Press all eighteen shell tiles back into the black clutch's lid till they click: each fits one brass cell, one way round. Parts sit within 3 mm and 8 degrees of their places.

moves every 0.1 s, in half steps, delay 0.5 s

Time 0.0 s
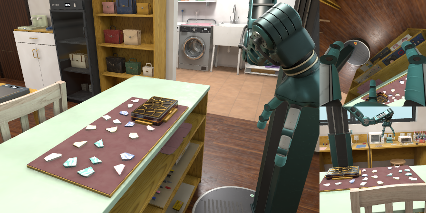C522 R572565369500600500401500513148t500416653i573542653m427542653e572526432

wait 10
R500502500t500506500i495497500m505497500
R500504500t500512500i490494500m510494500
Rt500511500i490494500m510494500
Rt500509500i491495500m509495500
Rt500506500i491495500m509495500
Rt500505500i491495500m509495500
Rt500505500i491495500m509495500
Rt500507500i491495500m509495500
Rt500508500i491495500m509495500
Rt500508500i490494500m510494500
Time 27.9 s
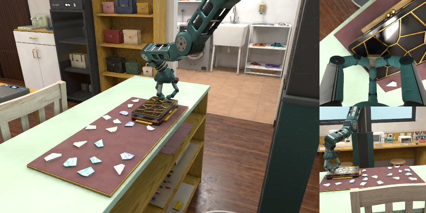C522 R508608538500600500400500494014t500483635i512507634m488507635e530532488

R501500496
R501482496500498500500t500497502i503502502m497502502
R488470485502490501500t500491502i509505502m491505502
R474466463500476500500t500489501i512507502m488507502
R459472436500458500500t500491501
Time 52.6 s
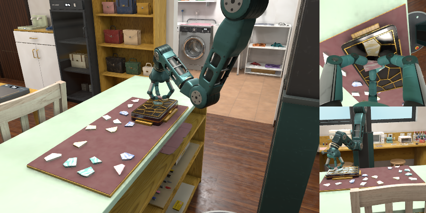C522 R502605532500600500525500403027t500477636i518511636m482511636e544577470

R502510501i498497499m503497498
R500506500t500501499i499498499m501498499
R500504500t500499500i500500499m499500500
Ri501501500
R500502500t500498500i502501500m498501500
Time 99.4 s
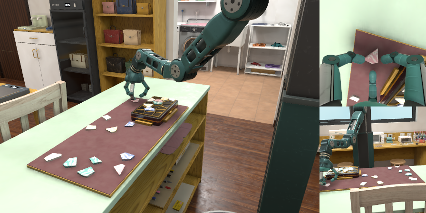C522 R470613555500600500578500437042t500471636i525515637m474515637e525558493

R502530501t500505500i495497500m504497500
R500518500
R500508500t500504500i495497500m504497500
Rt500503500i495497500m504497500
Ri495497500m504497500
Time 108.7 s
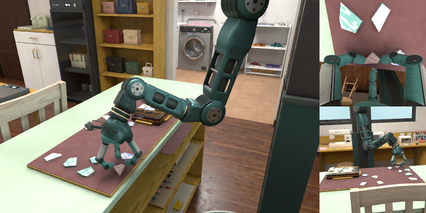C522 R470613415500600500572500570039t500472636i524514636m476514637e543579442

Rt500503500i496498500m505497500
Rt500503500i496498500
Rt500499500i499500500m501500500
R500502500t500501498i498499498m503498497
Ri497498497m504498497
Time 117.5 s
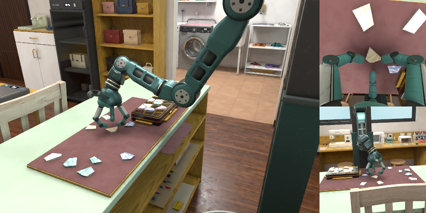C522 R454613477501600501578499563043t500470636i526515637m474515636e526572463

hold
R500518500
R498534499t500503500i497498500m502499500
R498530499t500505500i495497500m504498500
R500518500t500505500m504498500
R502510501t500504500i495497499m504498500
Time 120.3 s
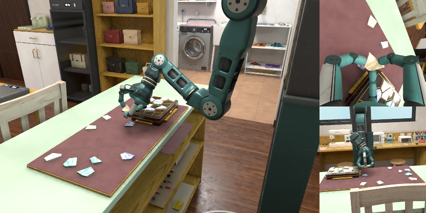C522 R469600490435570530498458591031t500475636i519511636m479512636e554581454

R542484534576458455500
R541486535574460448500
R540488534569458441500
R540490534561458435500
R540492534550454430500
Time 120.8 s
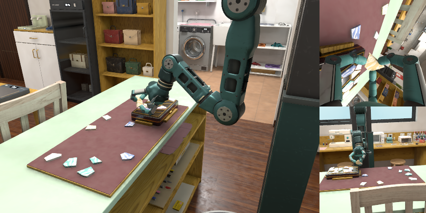C522 R481594499428553544454415528031t500475636i520511636m479512636e562582447

R537494535537450424500
R532498534521448422500
R531500533506444420500
R531506533489440423500
R529512532476438426500
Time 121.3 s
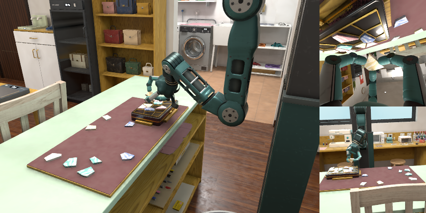C522 R494591508441564549420458457031t500475636i520511636m479512636e564582447

R529522532466436433500
R529532529461438447500
R523542520474454468500
R513544509489472488500
R506534502499486497500
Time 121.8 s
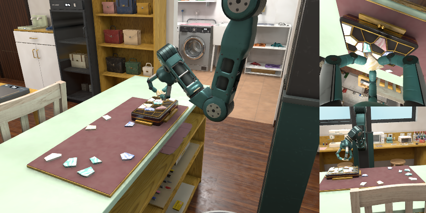C522 R504593516478595524447509416031t500475636i520511636m479512636e550580457

R503518499
R500508500
hold
hold
Rm503499498
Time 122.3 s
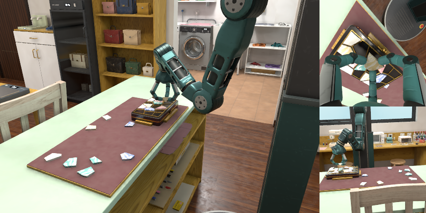C522 R509604520500600499483500401031t500475636i520511636m479512636e547579463

hold
hold
R501508498
R501516498m503499499
R500514500m503499499
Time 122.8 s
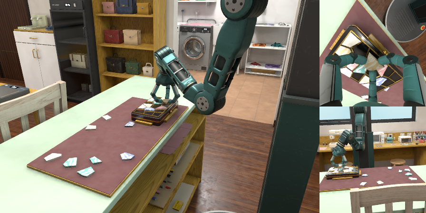C522 R509605520500600500483500401031t500475636i520511636m479512636e547579462

R500508500i498499499m502499499
R500506500i499500500m501500500
R500504500t500499500i501500500m499500500
Rt500498500i501501500m499501500
Rt500497500i502501500m498501500
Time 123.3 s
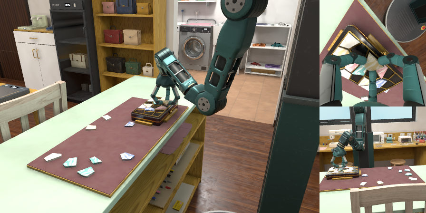C522 R509607520500600500483500401031t500475636i520511636m479512636e548579461

R500492500t500497500i505503500m497502500
R500486500t500504501i497498500m502499500
R500488500t500510501i491495500m508495500
R500494500t500513501i489494500m510494500
Ri495497499m509495500
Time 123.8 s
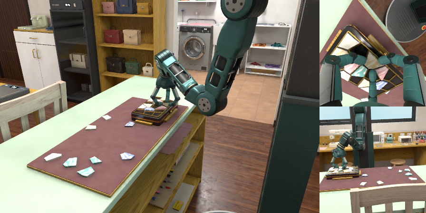C522 R509608520500600500483500401034t500473636i521512637m478513636e549580461

R500502500t500502500i496498500m504497500
Rt500502500i498499500m503498500
R500504500t500500498i496498498m502499498
Rt500501500i499500500m501499500
R500502500t500501500
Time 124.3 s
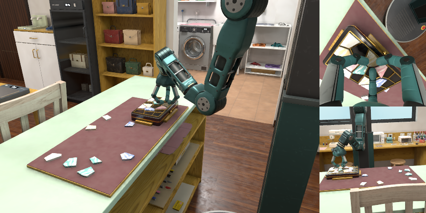C522 R509606520500600500483500401016t500484637i514508637m485509637e548579462

R500502500
R500504500
R501510498
R502516497
R502520497
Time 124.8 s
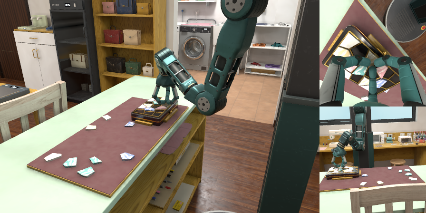C522 R509606520500600500483500401011t500486636i511507636m488507636e548579462

R503524495
R503524495
R503522495497498498500
Rt500500501i499500501m501500501
Rt500501500i498499499m502499499
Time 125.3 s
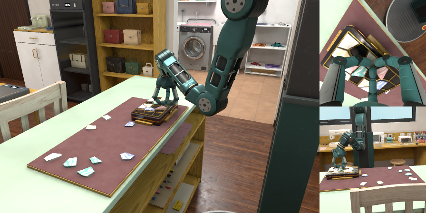C522 R510608520499600501483501401010t500487636i512507636m488507635e549580461

R502518497m502499500
R501500498498500499500t500496501i502501501m498501501
R496480499500502500500t500489503i510506503m490506503
R473468496t500484504i515509503m485509503
R446468487500504500500t500487502
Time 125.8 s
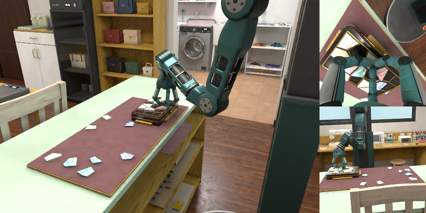C522 R510608520499600501484501401009t500487634i511506634m489506634e549580460

R411480481500508500500
R383490476500510500500m497502500
R374500473498510499500t500499499
R374506473497512501500t500500499
R374510473499512502500
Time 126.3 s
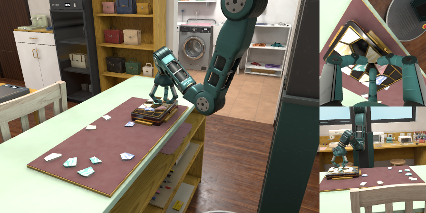C522 R506604519499600501483501402031t500475637i520512636m480512636e547579462

R377512475499510502500
R386518476499508502500
R395522477499508502500
R413526482499508502500
R436528488501506503500
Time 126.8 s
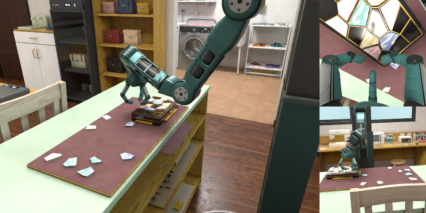C522 R470604512500600501472501404042t500470636i525514637m475515637e521568467

R464528493501504503500
R486520495
R497512501
hold
hold
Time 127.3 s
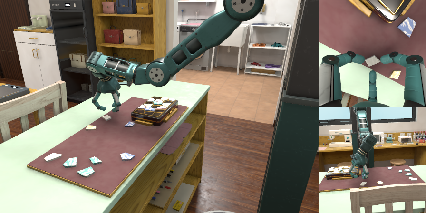C522 R444610506500600500465500406042t500470636i525514637m475515637e500551469

hold
hold
hold
R500518500
R500534500t500503500i497498500m503498500
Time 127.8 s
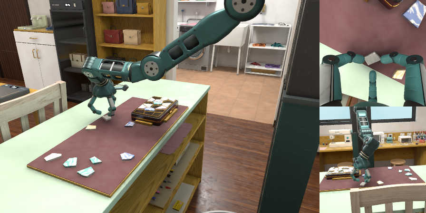C522 R442613506500600500464500407042t500470636i525514637m475515637e498549469

R500530500t500506500i495497500m505497500
R500518500
R500508500t500504500i495497500m505497500
Rt500503500i495497500m505497500
Rt500499500i498499499m502499499
R500502500t500500498i497498497m504498497
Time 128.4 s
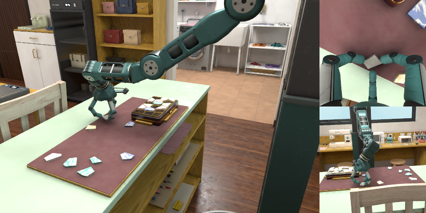C522 R442618506500600500464500407039t500472636i524514637m476514637e498548469

hold
Rm503498498
R500498500t500502499i498499499
R500490500m502498498
R500478500500502500500
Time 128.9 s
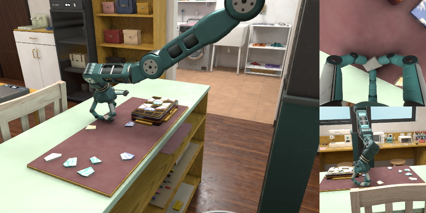C522 R442619506499600500464500407030t500475636i519511637m480512637e497547469

R506458499500508500500m502498498
R508444498502516504500m502498498
R513450499505524518500i499498499m502498498
R519462496509530530500
R522468496511534537500i499498499m502497499
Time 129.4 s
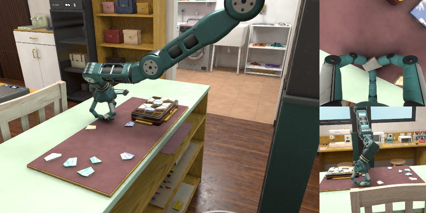C522 R442617506499600500463500407030t500475636i519511636m480511636e498548469

R523470494513538545500
R528474495511546558500i499498499m502497499
R533478494506554569500i499498499m502497499
R538480494494560573500i499498499m502497498
R542480492481562571500i499498499m502497498
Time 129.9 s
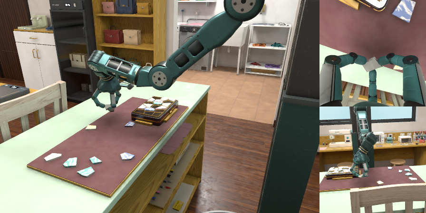C522 R446604505480598509443496418030t500475636i519511636m480511636e508560465

R543482493465564566500i499498499m502497498
R545488494452564560500i499498499m502497499
R545490494445562552500i499498499m502497499
R546492493439560548500i499498499m501497499
R548496494432558543500i499498499m501497499
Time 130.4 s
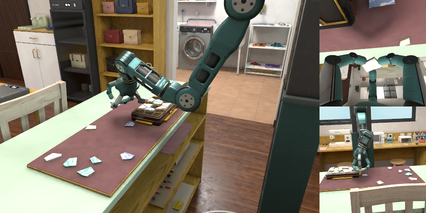C522 R454597504437570532424452456030t500475636i519511636m480511636e533576458

R548498494430558539500i500498499m501497499
R546498493428558536500i500498500m501497499
R546500493427560530500i500498500m501497499
R545502494426562524500i500498500m501497499
R542504495426564517500i499497499m501497499
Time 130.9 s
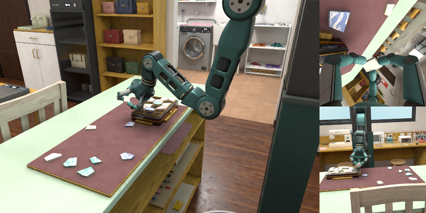C522 R466594502428555541455417533030t500475636i519511636m480511636e549580455

R541506494428566507500i499497499m501497499
R539508495429566498500i499497499m501497499
R537508496430570489500i500497499m501497499
R534508496434572480500i500498499m501497499
R534510496440572471500i500498499m501497499
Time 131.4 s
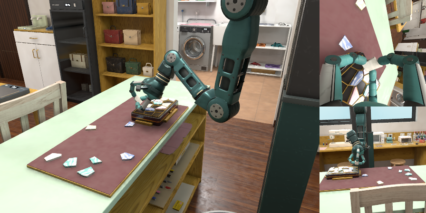C522 R478594500435564541508452587030t500475636i519511636m480511636e557582452

R534514496444576465500i500497499m501497499
R533516498451580462500i500498500m501498500
R531518497462574467500i500498499m501498499
R525520495477558480500i500498500m501497499
R517522497491540492500t500503499i498497499m503496498
